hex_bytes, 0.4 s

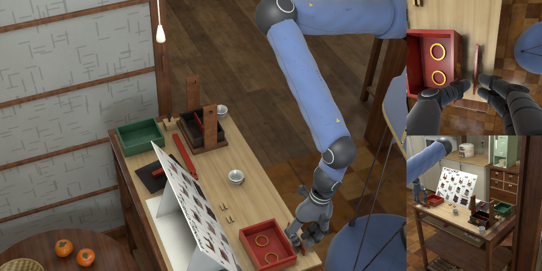R 282 1415 995, -16 98 -7, 92 17 36, 14, tips 0 -19 177, 15 17 178, -15 18 178. Base. Camera 1478, -1 70 71, 100 1 0

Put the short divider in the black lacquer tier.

7FB81186980B80980DE82800800800800800800800800800800800800
